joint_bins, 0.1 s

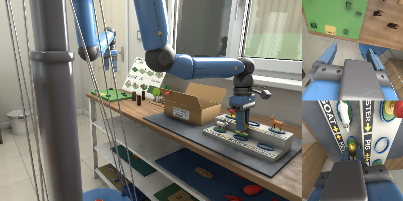R joints 25 5 85 -7 -87 -115, 429 -412 78, 0 -13 -99, 100 0 0, 22. L joints 41 2 113 0 -115 -41, 346 450 210, 0 0 -100, 0 -100 0, 94. Torso joints 768. Base. Camera -309 -744 372, 62 74 -26, 77 -64 3

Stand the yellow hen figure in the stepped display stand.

128 128 125 128 131 128 53 128 128 128 128 128 128 255 128 128 128 128
